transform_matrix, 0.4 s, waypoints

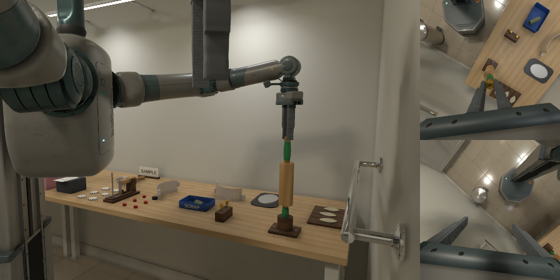R 327 -407 528, 0 0 -100, 0 100 0, 128. L 725 309 375, 0 0 -100, -7 100 0, 23. Base. Camera 280 -780 491, 13 98 -11, 99 -14 0
right matrix: -1.000 -0.001 -0.003 0.327 -0.001 1.000 0.002 -0.407 0.003 0.002 -1.000 0.528; gripper: 0.128
left matrix: -0.997 -0.074 0.000 0.725 -0.074 0.997 -0.002 0.309 0.000 -0.002 -1.000 0.375; gripper: 0.023
base: 0.000 0.000 0.000

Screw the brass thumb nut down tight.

right matrix: -1.000 -0.001 -0.002 0.327 -0.001 1.000 0.001 -0.407 0.002 0.001 -1.000 0.528
left matrix: -0.999 -0.040 0.001 0.724 -0.040 0.999 0.002 0.309 -0.001 0.002 -1.000 0.375; gripper: 0.034
base: 0.000 0.000 -0.001
